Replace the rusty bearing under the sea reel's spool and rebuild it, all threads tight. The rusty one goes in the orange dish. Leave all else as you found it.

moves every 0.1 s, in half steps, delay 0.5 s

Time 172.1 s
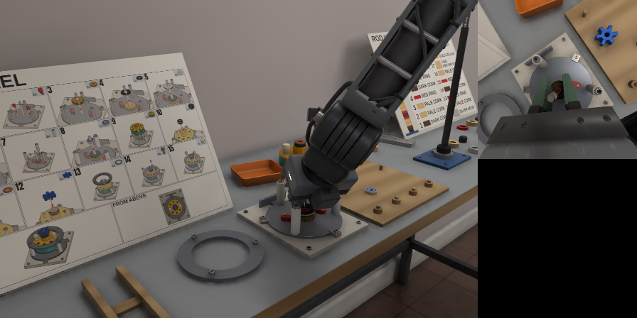C522 R527582414484577562597500524021e586477383

R500460500
R500476500500500500506
hold
hold
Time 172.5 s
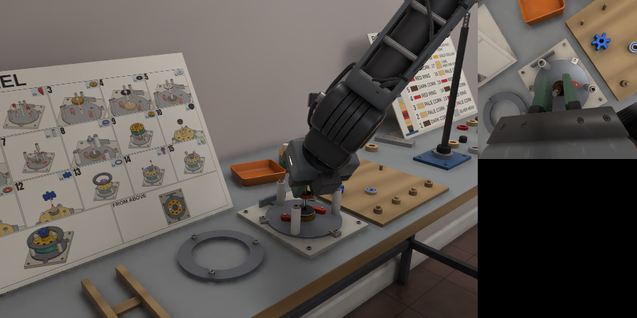C522 R527573414484577562597500524021e592471383

hold
hold
hold
R501476503500502500500
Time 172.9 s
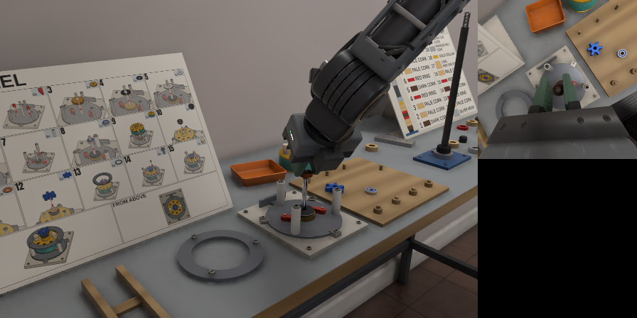C522 R527566413484577562597500524021e595469383

R498456510
R487468542500506500500
R473496580500512500500
R466516603500514500500
R465520609502512501500
R465524609502512501500
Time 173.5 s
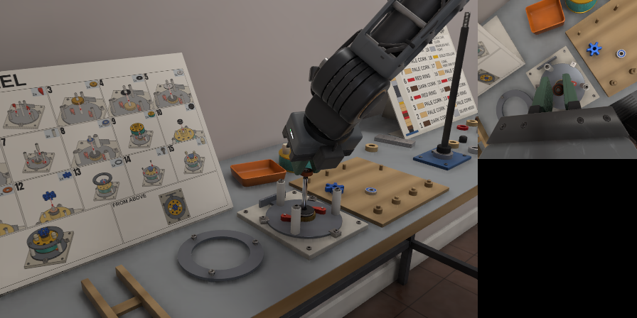C522 R527563414485577562597500524021e598467383

R463526610500512500500
R463524610500512500500
R465526605502512501500
R476540579502510501500
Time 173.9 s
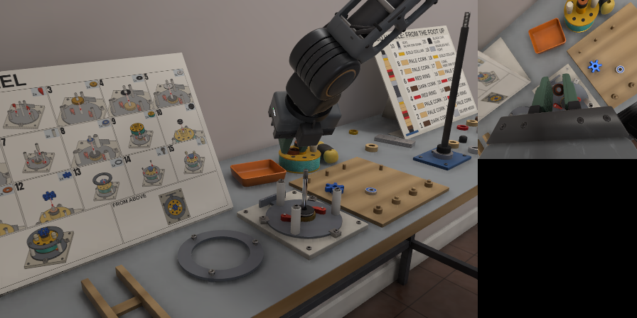C522 R521562431490577563599500515020e591473392

R485554546501508503500
R492554518
R498546506
R500526500500500500500
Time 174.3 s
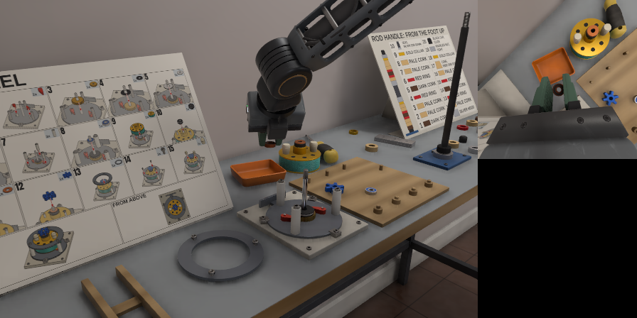C522 R513568455497577564600499506020e582486403

hold
hold
hold
hold
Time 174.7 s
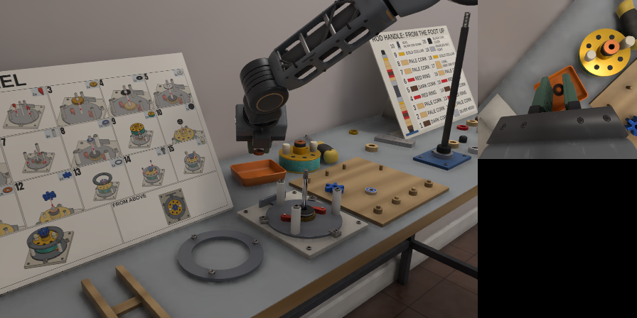C522 R511577464499577564600500501020e578494407

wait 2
R500516500
R500530500
R498536499
R500532500
R500518500
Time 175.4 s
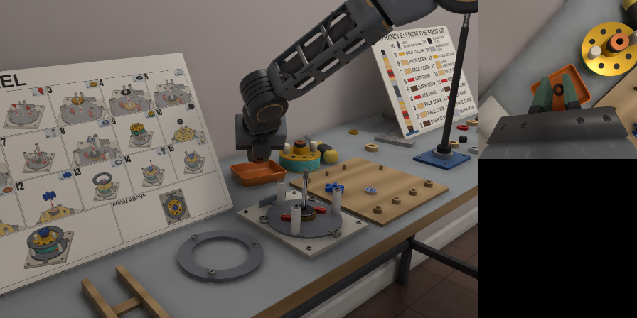C522 R511581464499577564600500501020e577495407

hold
hold
R500502500500500500510
R500502500500500500507
